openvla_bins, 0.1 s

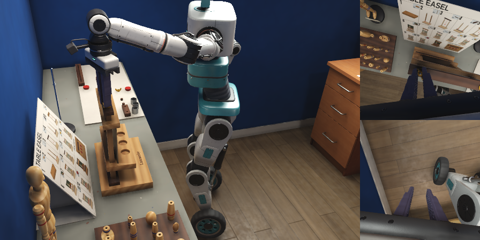R 155 20 2318, -3 84 54, -4 54 -84, 36. L -239 -59 1120, -3 84 54, -63 -43 64, 13. Base. Camera 1728, 3 -84 -54

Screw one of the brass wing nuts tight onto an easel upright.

128 128 128 128 128 128 72 128 128 128 128 128 128 86 128 128 128
